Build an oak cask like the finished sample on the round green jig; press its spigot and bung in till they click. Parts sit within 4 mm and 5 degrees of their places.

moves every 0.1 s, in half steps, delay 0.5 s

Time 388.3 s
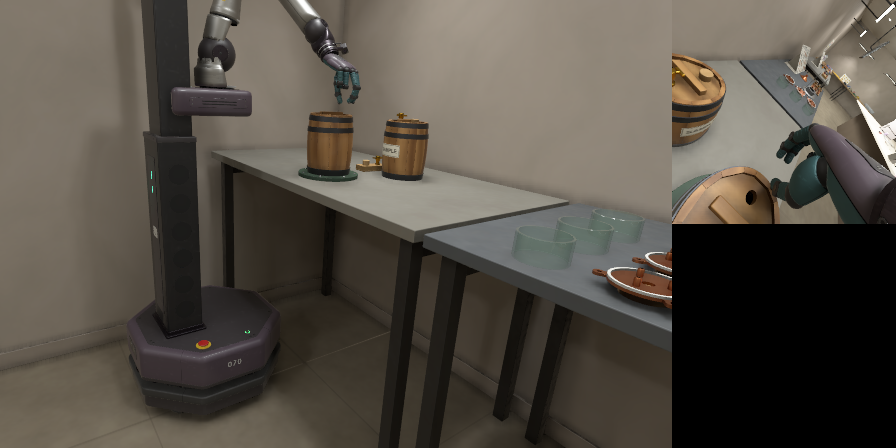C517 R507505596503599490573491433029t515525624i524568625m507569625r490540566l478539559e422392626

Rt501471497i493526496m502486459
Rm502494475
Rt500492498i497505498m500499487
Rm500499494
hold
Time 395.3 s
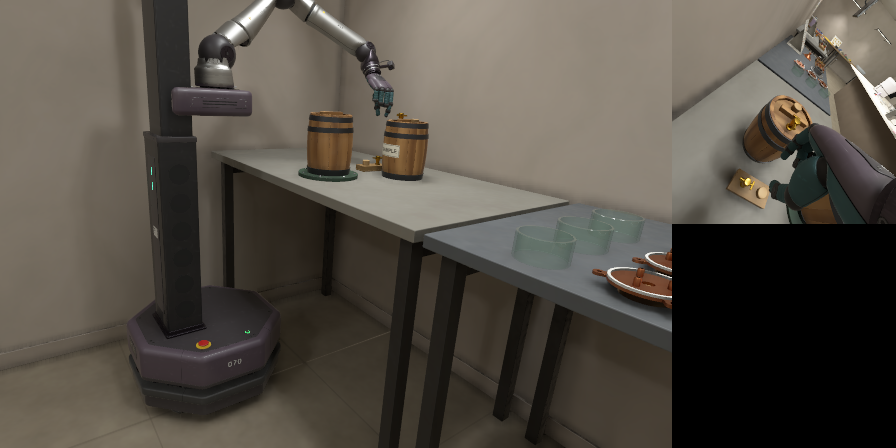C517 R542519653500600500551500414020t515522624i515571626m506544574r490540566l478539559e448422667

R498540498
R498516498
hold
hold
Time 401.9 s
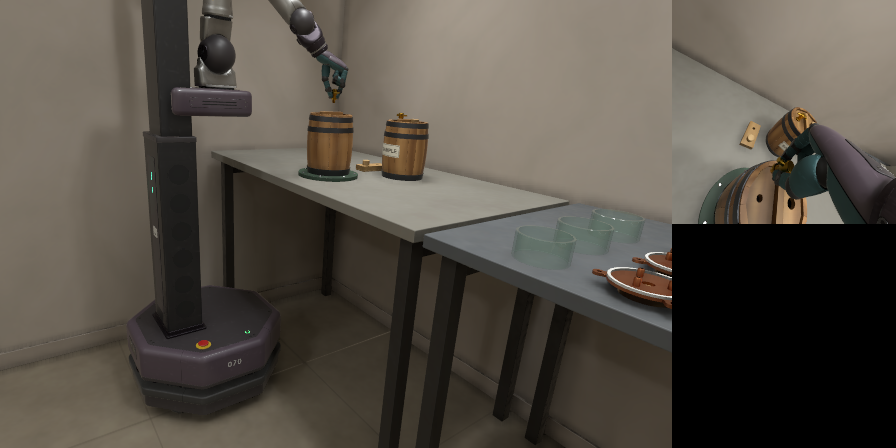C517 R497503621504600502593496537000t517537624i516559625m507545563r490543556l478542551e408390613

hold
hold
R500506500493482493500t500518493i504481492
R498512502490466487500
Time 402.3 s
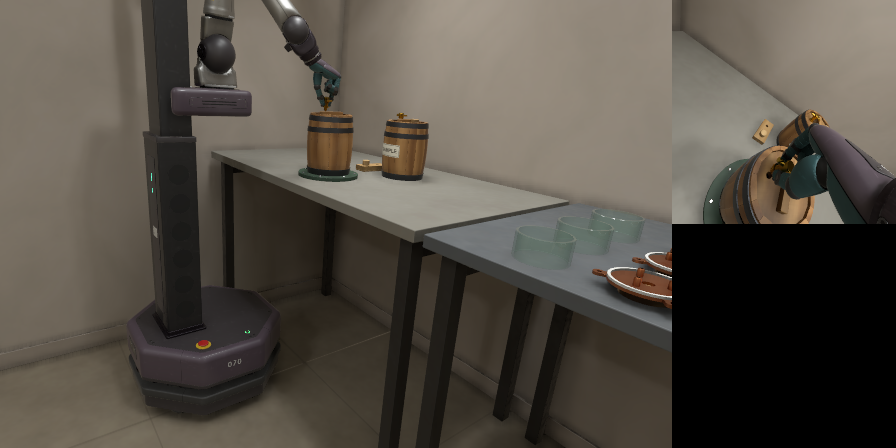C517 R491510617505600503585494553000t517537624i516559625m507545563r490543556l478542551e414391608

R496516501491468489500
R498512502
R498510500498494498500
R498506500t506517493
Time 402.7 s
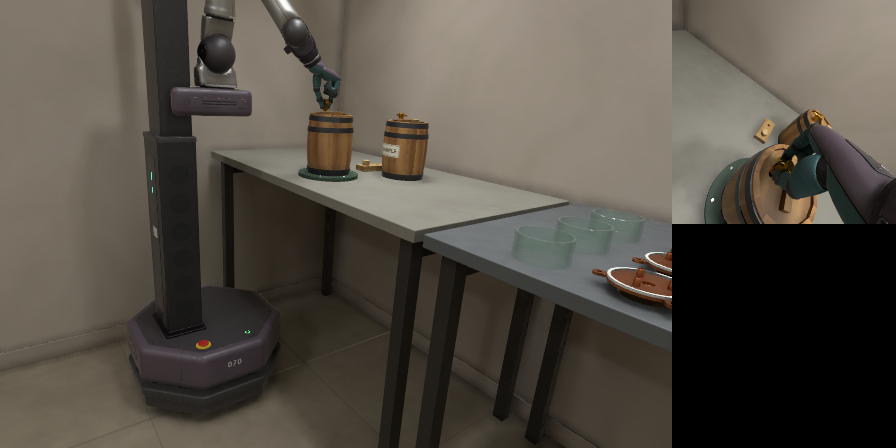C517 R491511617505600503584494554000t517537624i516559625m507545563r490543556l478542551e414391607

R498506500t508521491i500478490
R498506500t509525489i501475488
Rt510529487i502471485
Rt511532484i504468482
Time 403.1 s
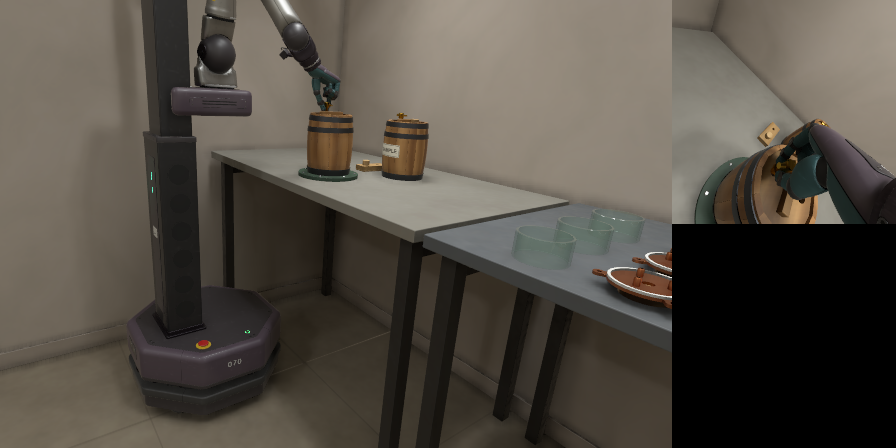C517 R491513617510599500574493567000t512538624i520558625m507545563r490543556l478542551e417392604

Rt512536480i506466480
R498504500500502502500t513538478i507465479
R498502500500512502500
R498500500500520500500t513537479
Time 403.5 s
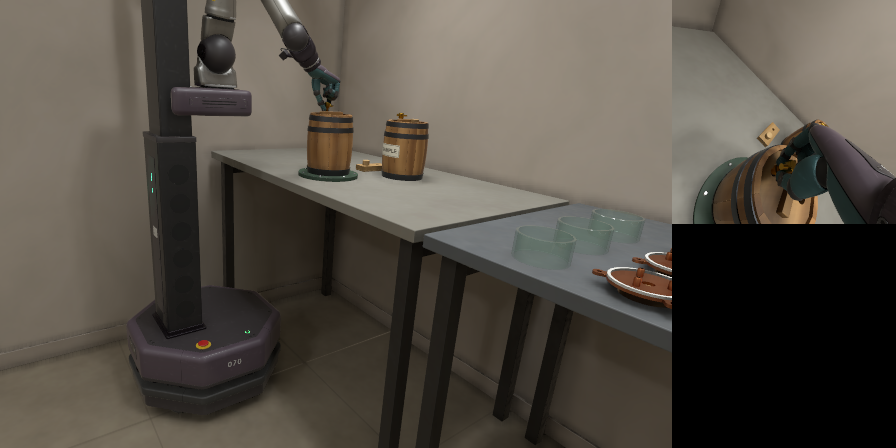C517 R491513617511599499573492567000t511538623i518557625m507545563r490543556l478542551e418392604

R498500500500518500500
Rt506527485i506471483
R500502498t504520490i504478488m500500499l500501499
R500504498t501493503i499502502m500498512r500497511l501497509
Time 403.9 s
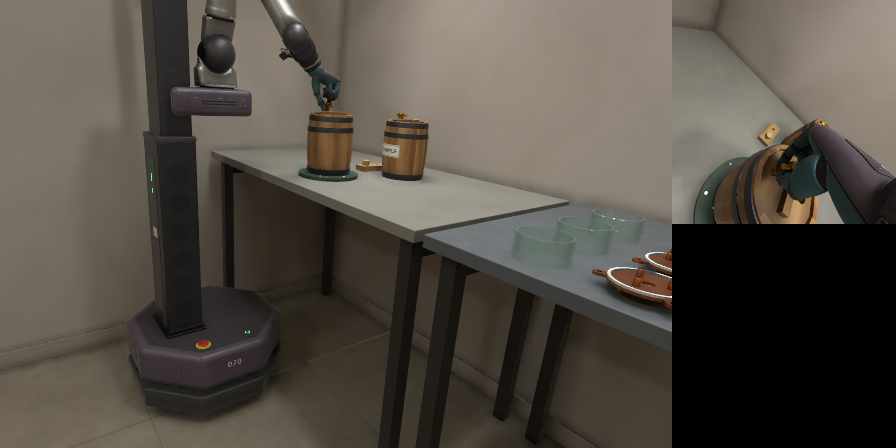C517 R491513617511599499574493567000t511538623i517557625m507545563r490543556l478542551e418392604

hold
Ri499501502r500498509l501498508
Rt502505499i500498499m500501502r500500502l501500502
Rm500501499r500500499l501501499
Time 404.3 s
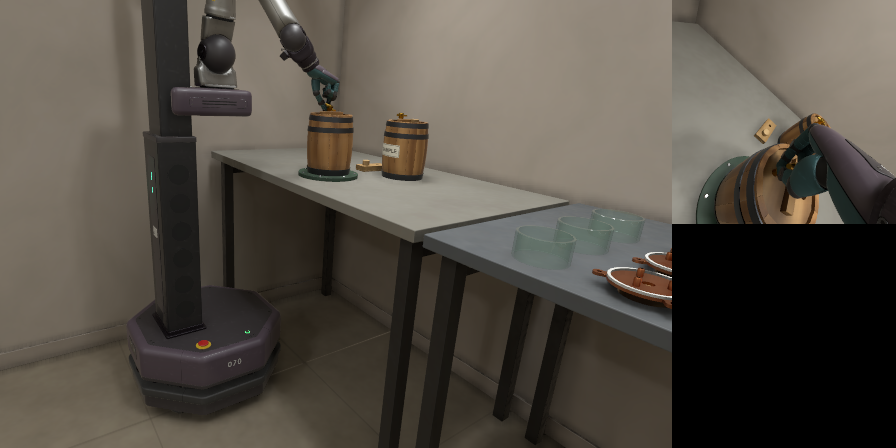C517 R491513617510599498580493560000t513544621i517551623m507545563r490543556l478542551e416392605

Rm500500498r500500498
R500502498m500500498l500500498
R500500498t501498500i500502500m500500499l500500499
R500498498t500489501i499511501m500500501r500500501l500500501
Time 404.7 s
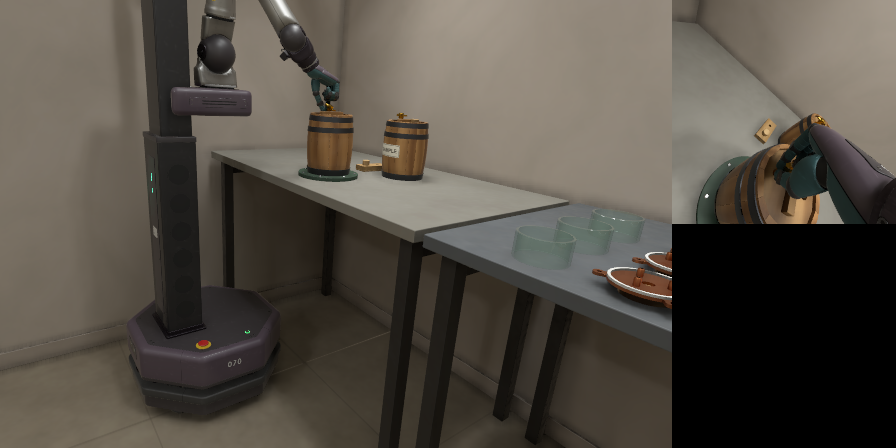C517 R491514617510599498580493560000t514538624i517552625m507543574r490540566l478539560e416392605

Rt500482501i498517501m500500502r500500502
R498498500t500483501i499517501
R498498502t500490500
R498496502t500496500i500504500
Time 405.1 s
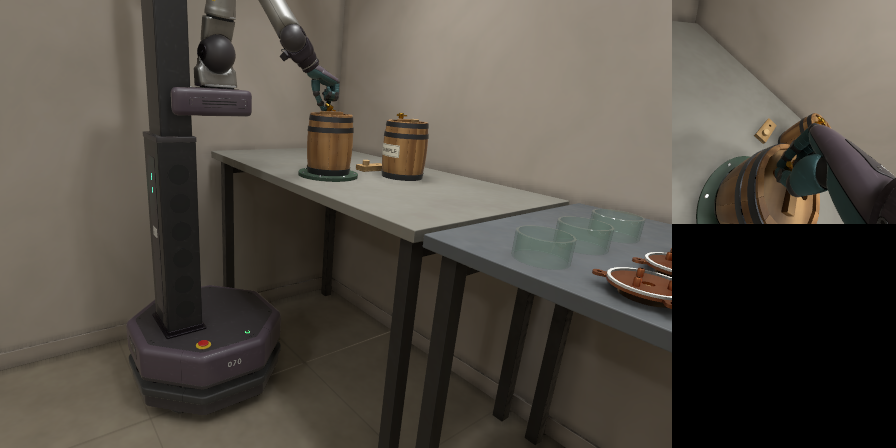C517 R491514617510599498580493560000t515541623i516553625m507544572r490540564l479539558e416392605

R498494502
R498490502i500499500
R500478498
R503466494
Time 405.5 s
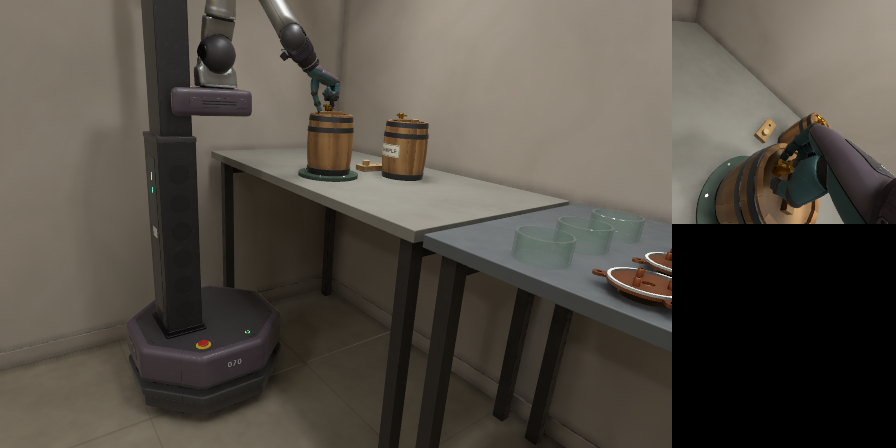C517 R491514617510599498580493560018t515524624i515570626m507544574r490540566l479539559e416392605

R503458492
R503458494
R503472496
hold
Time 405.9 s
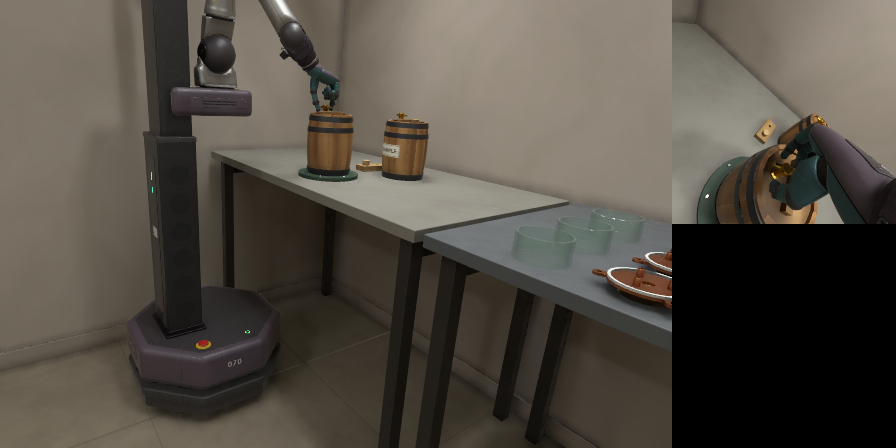C517 R490512617510599498580493560021t515522624i515572626m507544574r490540566l479539559e415391606

R500496498
hold
hold
R502514500501492508500i500499500
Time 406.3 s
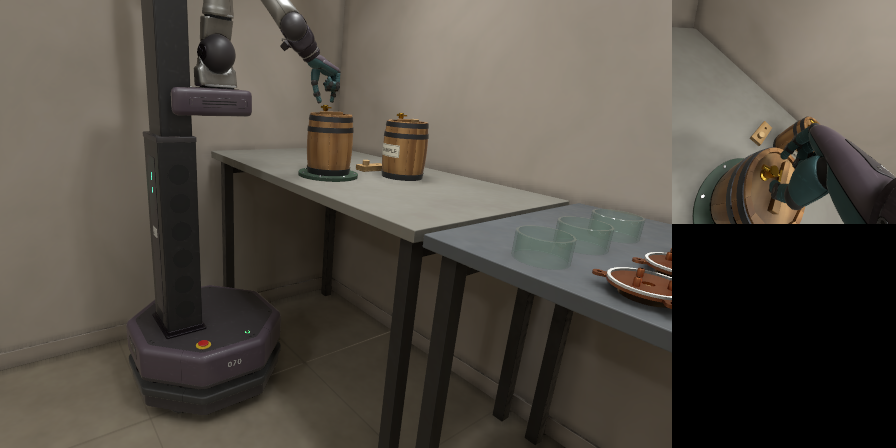C517 R491505616510599498580493560021t515522624i515571626m507544574r490540566l479539559e410390611

R504528501502486516500t501510498i501489498m500500499r500500499
R504540499504486519500t500504500i500497500m499500500r500500501
R502542498502490514500t501514497i501486496m500500499r500500499l500500499
R500542498t499497501i499502501m500500501r500500501l500500501
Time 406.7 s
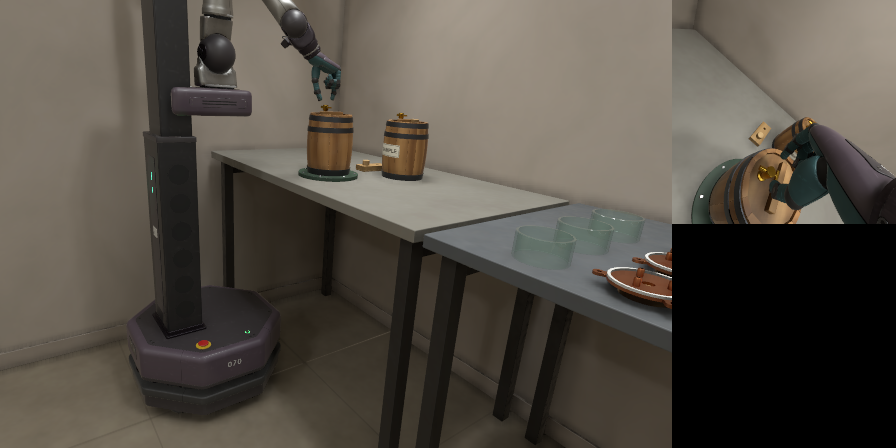C517 R491504616510599498580493560021t515522624i515571626m507544574r490540566l479539559e408390612

R498536500t500497501i499503501m500500501
R498524500t499494502i499507502
hold
Rt500499500i500501500
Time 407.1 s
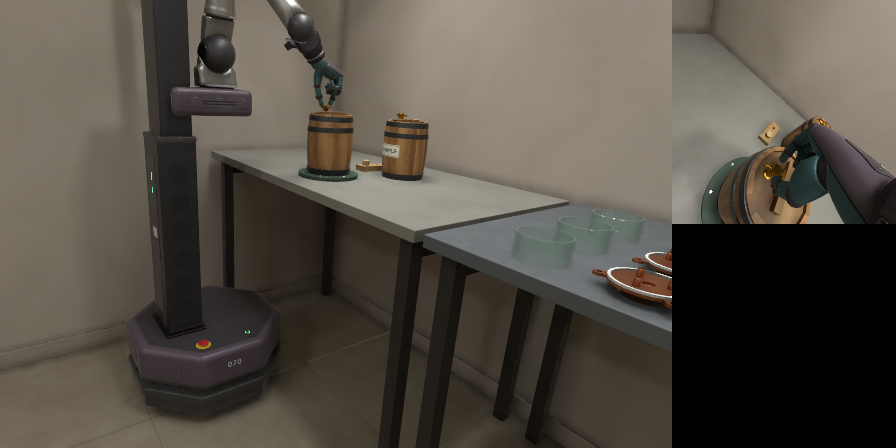C517 R492509616502600500576499565012t515528624i516566625m506544573r490540566l479539559e415391607

R500500500
hold
Rt500506500i500494500
R498500500
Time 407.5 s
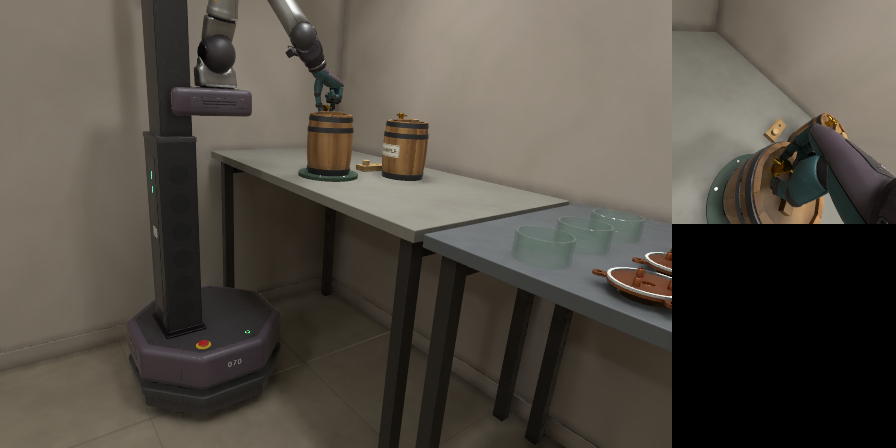C517 R492515616500600500575500566015t515526625i515568626m506544574r490540567l479539560e421393602

Ri500494500
Rt500505500i500493500
Rt500505500i501494500
Rt500505500i500497500
Rt500503499i501494498r500500499l500500499
Rt501507497i502490496m500500498r500500498l500500498
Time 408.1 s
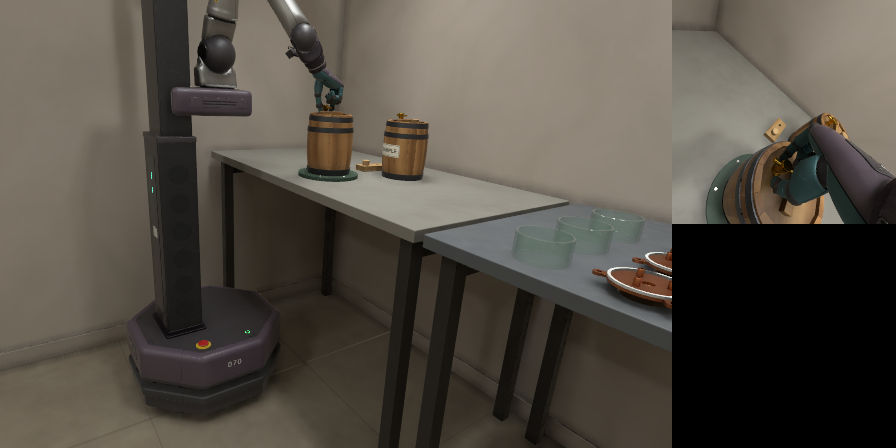C517 R492516616500600500575500566010t515529625i515564626m506544574r490540567l479539560e422393602

Ri502490497m500500497r500500497l500500497
Rt501509497i502490497r500500497
Rt501510497m500500497r500500497l501500498
Rt501511497i501489497m500500497r500500497l501501498
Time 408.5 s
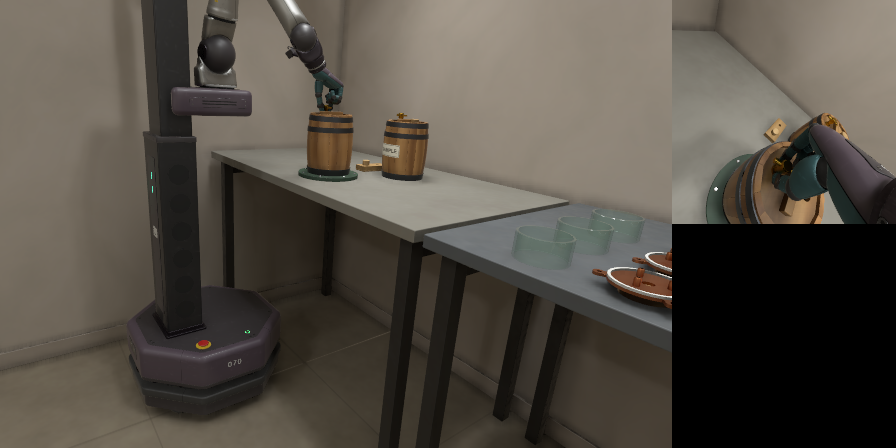C517 R492515616500600500575500566004t515533625i516560626m506544574r490540567l479539560e421393602

Rt501512497i501488496m500500497l501501498
Rt502513496i502487495m500500497r500501497l500500498
Rt502514496i503486495m500500497l500500498
Rt502515495i503485494m500500497r500501498l500500498
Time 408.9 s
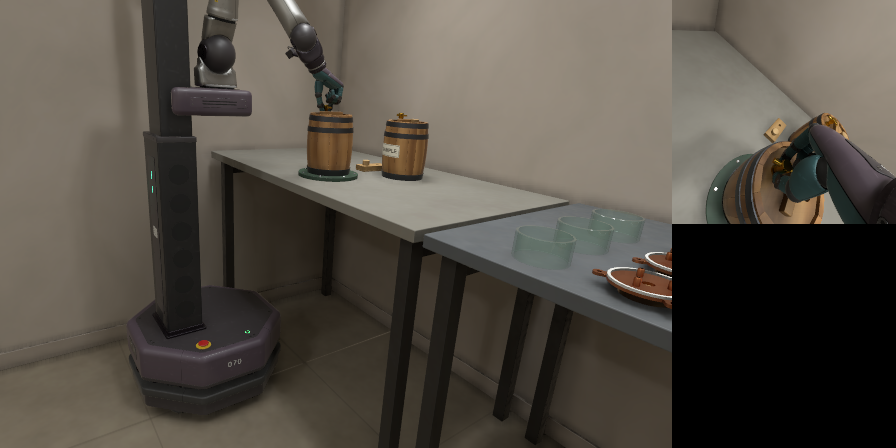C517 R492516616500600500575500566002t515534624i516558626m506544572r490540564l478539557e422393602

Rt502516495i502484494m500500497r500501498l500501498
R498502500500504500500t502517494i502482493r500501498
R498502500500510500500t503518494m500501498r500501498l500501498
R498500500500514500500
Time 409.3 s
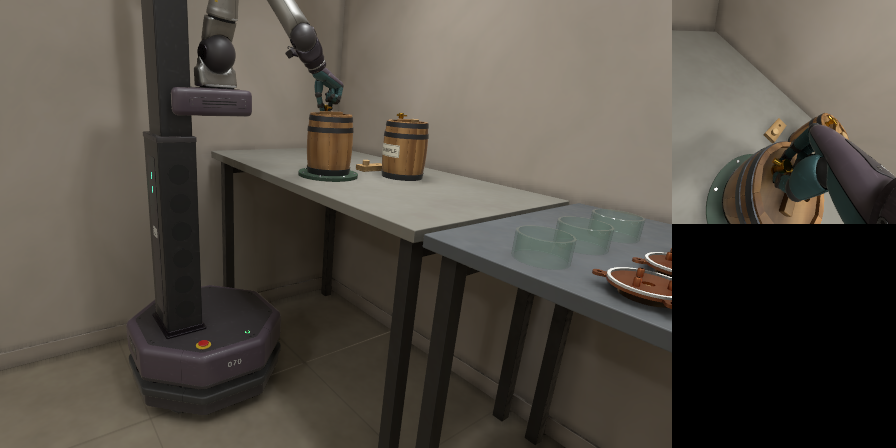C517 R492515616500600500575500566002t515534624i516557626m506544568r490540561l479540555e421393602

R498500500500514500500
R498500500500510500500m500500499r499501499
hold
hold
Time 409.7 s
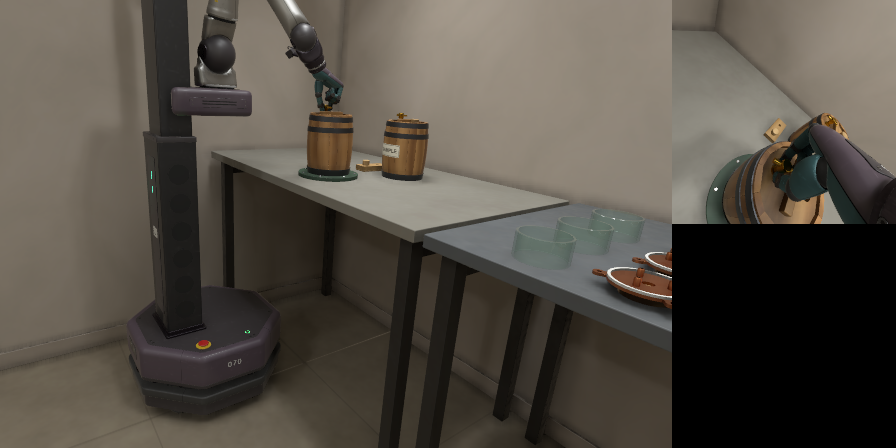C517 R492515616500600500575500566001t515534624i516557626m506544565r490542558l478541553e421393602

hold
R500498500500502500500
R500496500500506500500
R498492500500508500500
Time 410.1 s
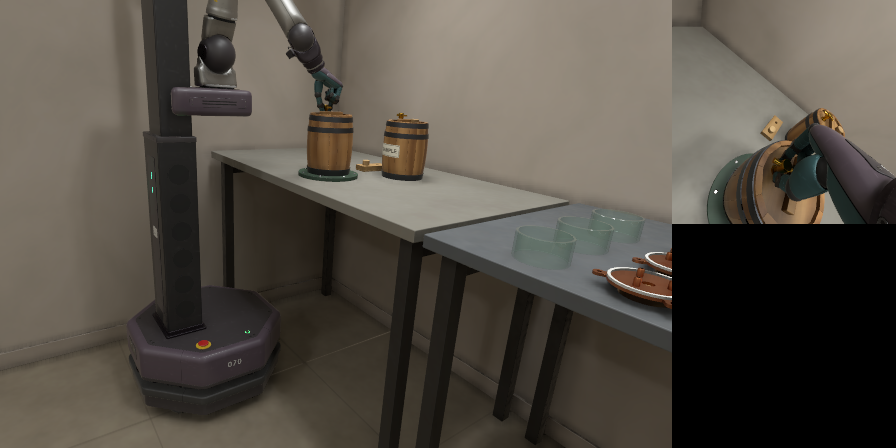C517 R491515616500600501580500560001t515535624i516557626m506545564r490542557l478541551e420393603

R498492500
R498494500500504500500
hold
R500498498
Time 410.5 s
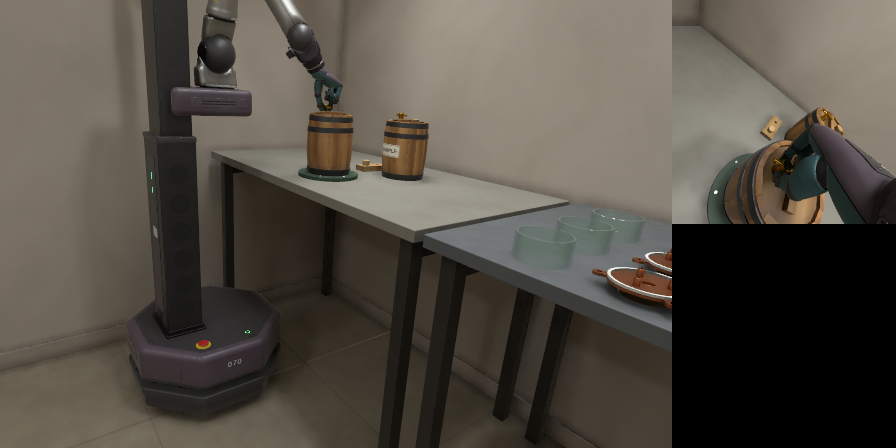C517 R491515616500600501581500559001t515535624i516557626m506545563r489543556l478541551e420393603

hold
hold
hold
R498496500500498500500
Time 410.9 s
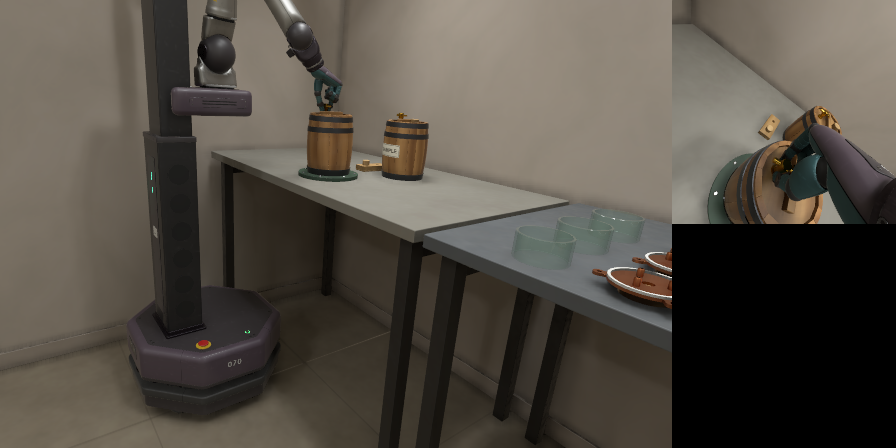C517 R491514616500600501583500556001t515535624i516557626m506545563r489543556l478541551e419392604

R500494500500494500500
R500492500
R500492500
hold
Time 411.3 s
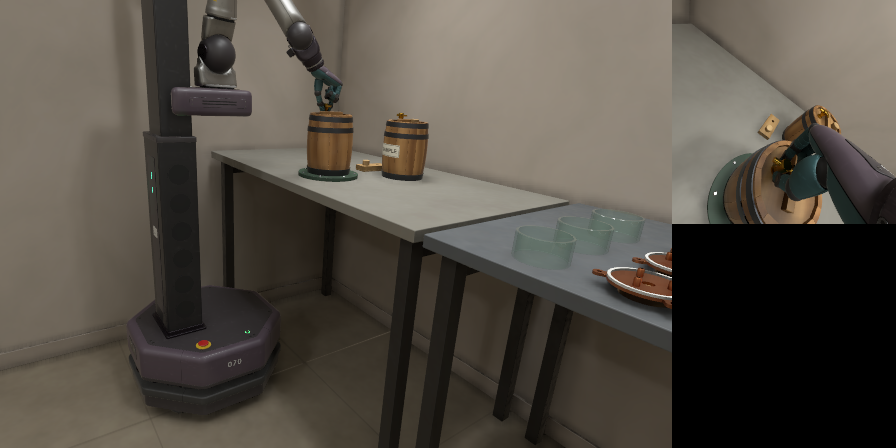C517 R492514616500600501583500555001t515535624i516557626m506545563r489543556l478541551e419392604

hold
R498502498
R498504498
R498506500
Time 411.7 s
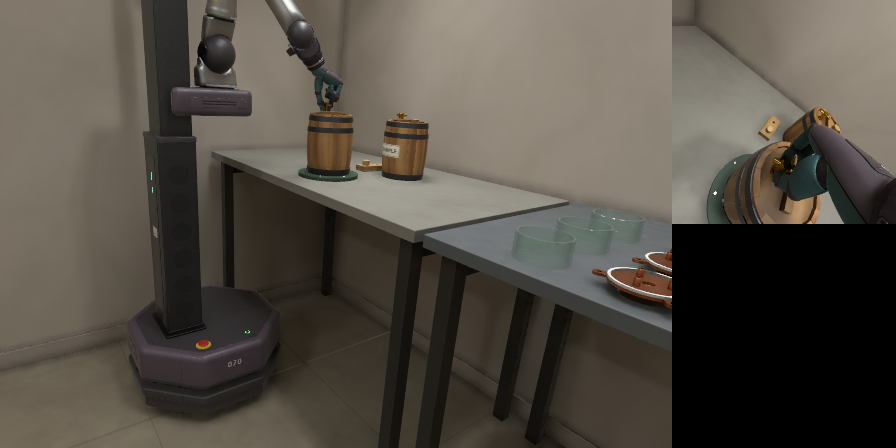C517 R492513616500600501582500557001t515535624i516557626m506545563r489543556l478541551e418392605

R500506500
R500506500
hold
hold
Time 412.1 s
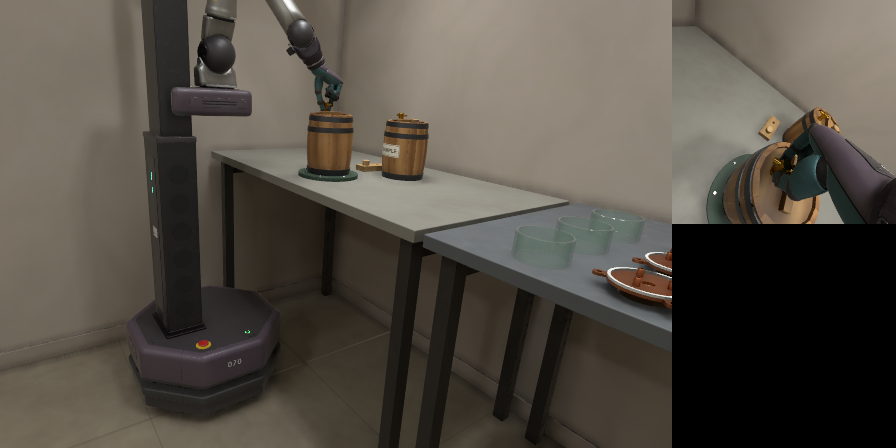C517 R492513616500600501582500557001t515535624i516557626m506545563r489543556l478541551e418392605

R498500500
hold
hold
hold
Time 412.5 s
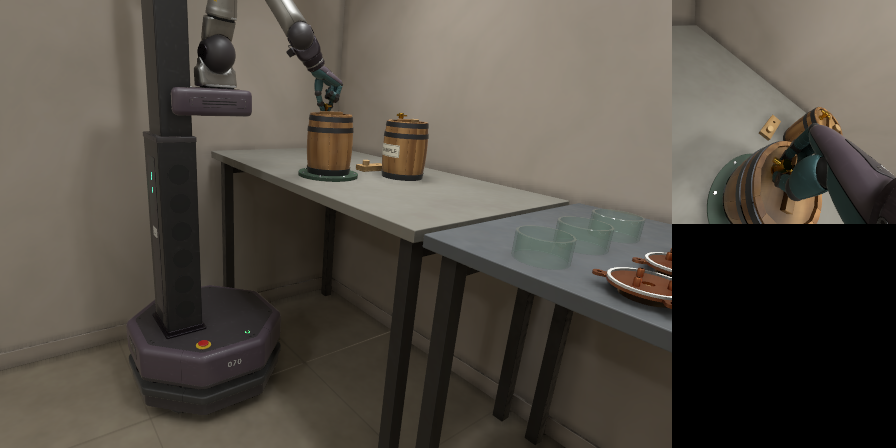C517 R492514616500600501582500557001t515535624i516557626m506545563r489543556l478541551e419392604

R500496500
R500492500
R500486500
R498484500
R498482500
R498480498
R500482498
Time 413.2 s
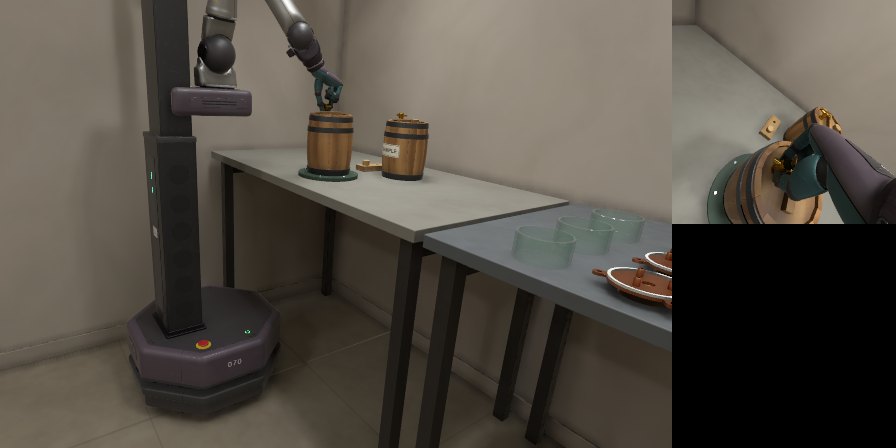C517 R492514616500600501582500557001t515535624i516557626m506545563r489543556l478541551e419392604

R500486498
R500492500
hold
hold
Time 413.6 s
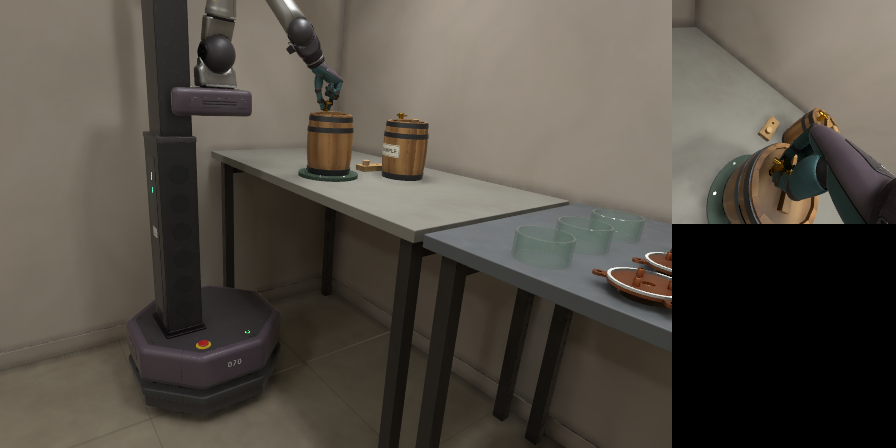C517 R492511616500600501582500557001t515535624i516557626m506545563r489543556l478541551e417392606

hold
R498504500504498497500
R498510498509496493500
R498514498
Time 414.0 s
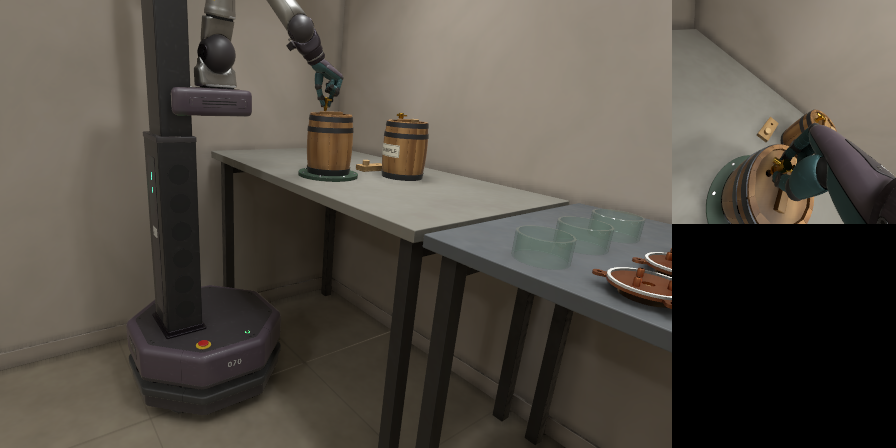C517 R492509616500600501582500557001t515535624i516557626m506545563r489543556l478541551e415391608

R498514498
R498512500
R498510500
hold
R500506500
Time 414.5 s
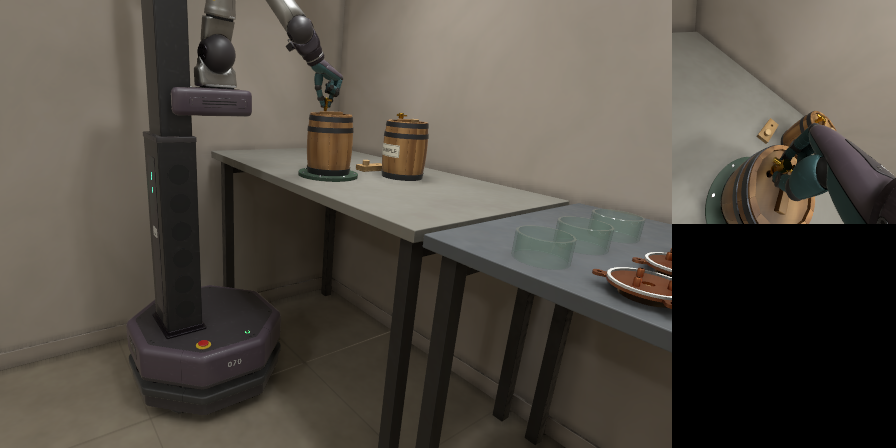C517 R492510616502600503581497558001t515535624i516557626m506545563r489543556l478541551e416391606

R500506500
R500508500
R498506500
R498506500
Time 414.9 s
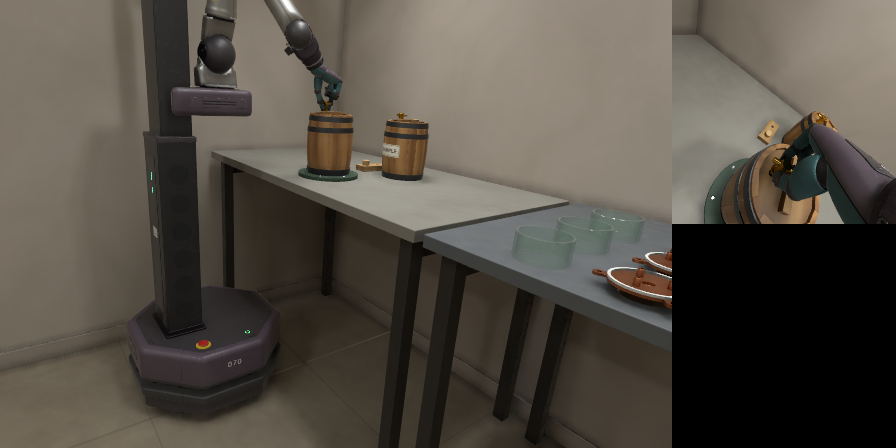C517 R492512616503600505581495559001t515535624i516557626m506545563r489543556l478541551e418392604

hold
hold
hold
R500502500t503521492i504479491
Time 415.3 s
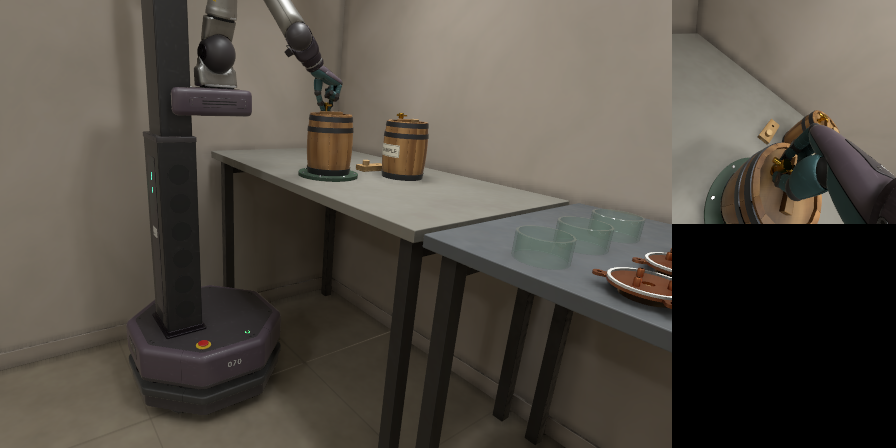C517 R492514616503600504581495559001t515535624i516557626m506545563r489543556l478541551e419392603

R500504500t503527488i505473487
R498506500t503528488i505472487
R498506500
Rt504527488i505472486
hold
